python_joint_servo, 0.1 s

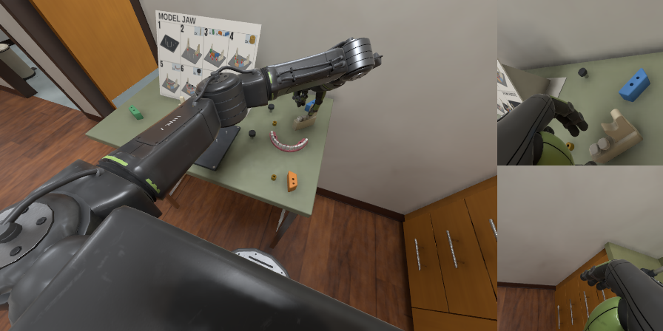R joints 122 69 -86 110 -103 104 -116, 440 -375 1155, 1 0 -100, 87 -50 1, 96, tips 15 -12 123, 21 106 124, 4 106 125, -13 107 122, -28 104 102. L joints 85 -1 -76 56 41 -104 94, 620 26 958, -1 0 -100, -69 -72 1, 40, tips 15 -19 124, 24 -74 126, 7 -75 126, -10 -40 66, -21 -39 59. Torso joints 380. Base. Head 22 56. Camera 89 23 1337, 52 21 -83, 37 -93 0
right.servo_j([2.131, 1.204, -1.496, 1.922, -1.805, 1.821, -2.032])
right.gripper.move(0.096)
right.move_thumb(0.015, -0.012, 0.123)
right.move_index(0.021, 0.106, 0.124)
right.move_middle(0.004, 0.106, 0.125)
right.move_ring(-0.013, 0.107, 0.122)
right.move_little(-0.028, 0.104, 0.102)
left.servo_j([1.485, -0.024, -1.330, 0.970, 0.715, -1.816, 1.638])
left.gripper.move(0.040)
left.move_thumb(0.015, -0.019, 0.124)
left.move_index(0.024, -0.074, 0.126)
left.move_middle(0.007, -0.075, 0.126)
left.move_ring(-0.010, -0.040, 0.066)
left.move_little(-0.021, -0.039, 0.059)
torso.move(0.380)
base.move(0.000, 0.000, 0.000)
head.move(0.382, 0.976)

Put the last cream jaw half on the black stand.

right.servo_j([2.131, 1.202, -1.496, 1.922, -1.805, 1.822, -2.030])
left.servo_j([1.489, -0.029, -1.391, 0.947, 0.762, -1.777, 1.685])
